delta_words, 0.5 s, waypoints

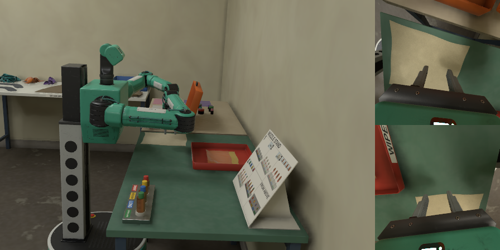R -69 617 2119, 1 100 -1, -99 1 -11, 47. L -74 613 2334, 2 100 0, 99 -2 11, 47. Base. Camera 713, 1 26 97, 100 -5 0

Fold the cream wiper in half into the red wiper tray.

R left 34 down 40 away 53 tipleft 1 open 3 L left 34 down 40 away 54 tipleft 1 open 3 B500500500
